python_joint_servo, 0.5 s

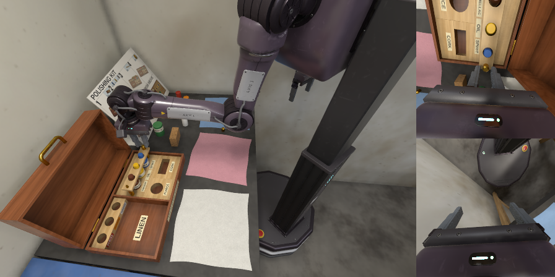R joints -60 23 -16 142 15 -79 13, 153 -189 933, 0 0 -100, 0 100 0, 110. L joints 4 3 50 97 -6 -102 -86, 337 525 936, 0 0 -100, 67 74 0, 24. Torso joints 886. Base. Camera -237 602 1508, 56 -37 -74, -60 -80 -5
right.servo_j([-1.052, 0.402, -0.278, 2.472, 0.259, -1.370, 0.228])
right.gripper.move(0.110)
left.servo_j([0.072, 0.049, 0.878, 1.700, -0.108, -1.788, -1.509])
left.gripper.move(0.024)
torso.move(0.886)
base.move(0.000, 0.000, 0.000)

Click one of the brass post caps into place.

left.servo_j([0.072, 0.048, 0.878, 1.711, -0.108, -1.798, -1.508])
